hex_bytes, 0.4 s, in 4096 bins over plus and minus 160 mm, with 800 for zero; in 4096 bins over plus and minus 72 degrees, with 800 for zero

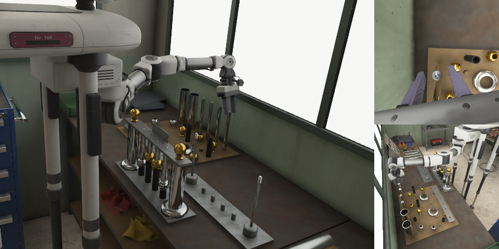R 247 530 1591, 19 97 -18, -68 0 -73, 44. Base. Camera 1563, 3 36 93, 100 -9 0

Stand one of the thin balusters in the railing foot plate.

7A980295D80080080099E800800800
